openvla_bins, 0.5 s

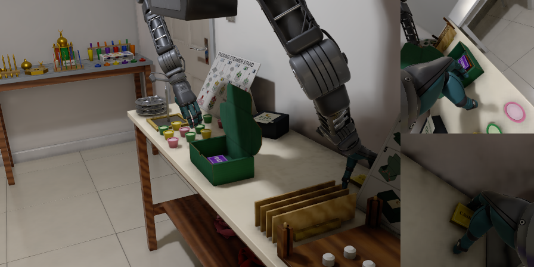R 487 145 1302, 8 94 32, 95 -18 27, 96, tips 15 -16 121, 21 104 125, 4 105 125, -12 104 122. L -42 -49 1575, 22 84 49, -37 -40 84, 66, tips 15 -7 125, 21 -87 125, 4 -87 126, -13 -88 122. Base. Camera 1427, -5 -94 -35

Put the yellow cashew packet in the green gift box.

135 123 129 128 128 128 228 128 136 130 128 120 128 128 120 128 128 120 128 128 128 128 128 128 128 174 128 128 128 128 128 128 128 128 128 128 128 128 128 128 128
